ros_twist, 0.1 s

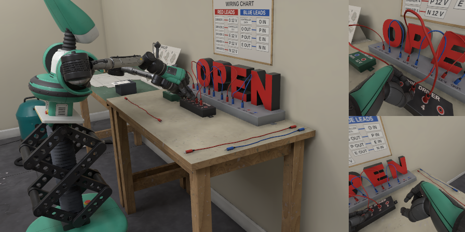R 488 -361 202, 51 49 -71, 69 -72 0, 6, tips 15 32 125, 16 61 125, 6 43 74, -10 40 66, -22 40 59. L 637 -181 67, 51 -49 -71, -69 -72 0, 7, tips 19 -32 124, 16 -62 125, 7 -45 63, -10 -43 56, -22 -43 51. Base. Camera -259 -1800 578, 41 86 -31, 89 -45 -6

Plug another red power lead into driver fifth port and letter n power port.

right_twist: {linear: {x: 0.000, y: 0.000, z: 0.000}, angular: {x: 0.00, y: 0.00, z: 0.00}}
right_gripper: {position: 0.005}
right_thumb: {thumb_x: 0.000, thumb_y: 0.000, thumb_z: 0.000}
right_index: {index_x: 0.000, index_y: 0.000, index_z: 0.000}
right_middle: {middle_x: 0.000, middle_y: 0.000, middle_z: 0.000}
right_ring: {ring_x: 0.000, ring_y: 0.000, ring_z: 0.000}
right_little: {little_x: 0.000, little_y: 0.000, little_z: 0.000}
left_twist: {linear: {x: -0.080, y: 0.060, z: 0.067}, angular: {x: 0.00, y: 0.00, z: 0.00}}
left_gripper: {position: 0.007}
left_thumb: {thumb_x: 0.000, thumb_y: 0.000, thumb_z: 0.000}
left_index: {index_x: 0.000, index_y: 0.000, index_z: 0.000}
left_middle: {middle_x: 0.000, middle_y: 0.000, middle_z: 0.000}
left_ring: {ring_x: 0.000, ring_y: 0.000, ring_z: 0.000}
left_little: {little_x: 0.010, little_y: 0.010, little_z: 0.004}
cmd_vel: {linear: {x: 0.000, y: 0.000}, angular: {z: 0.00}}
